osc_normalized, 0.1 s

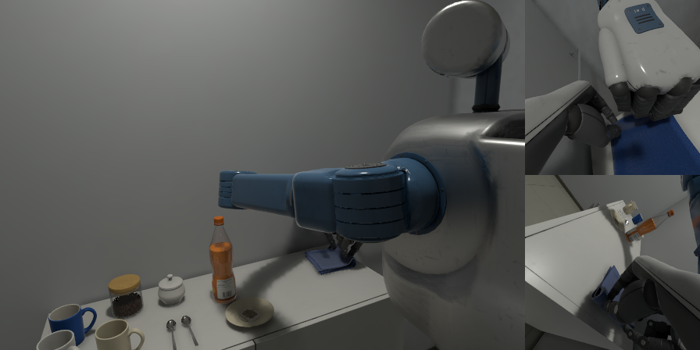R 632 -143 50, 33 0 -94, 1 100 0, 0, tips 22 56 175, 23 78 177, 9 64 89, -15 61 80, -31 59 72. L 729 -153 49, -7 0 -100, -1 100 0, 0, tips 22 -57 175, 23 -80 177, 9 -64 89, -14 -61 80, -31 -59 72. Camera -350 626 636, 90 -39 -21, -40 -91 -5

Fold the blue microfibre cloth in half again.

[0.000, 0.000, 0.000, 0.000, 0.000, 0.000, 1.00, 0.000, 0.000, 0.000, 0.000, 0.000, 0.000, 0.000, 0.000, 0.000, 0.000, 0.000, 0.000, 0.000, 0.000, 0.000, 0.000, 0.000, 0.000, 0.000, 0.000, 0.000, 1.00, 0.000, 0.000, 0.000, 0.000, 0.000, 0.000, 0.000, 0.000, 0.000, 0.000, 0.000, 0.000, 0.000, 0.000, 0.000]
